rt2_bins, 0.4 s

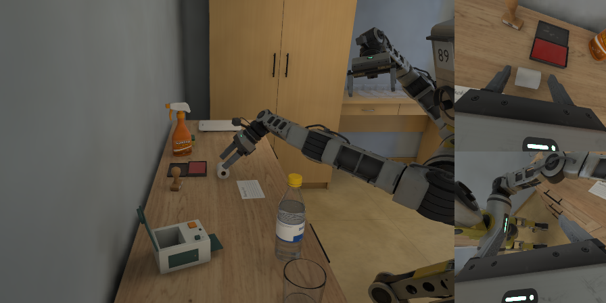R 320 -45 337, -35 65 -67, 94 25 -25, 110. L 705 203 60, 47 53 -71, 75 -66 0, 76. Camera -22 1011 537, 61 -69 -38, -75 -67 1

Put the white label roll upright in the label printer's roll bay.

0 128 128 128 128 128 128 0 130 132 122 126 130 127 79
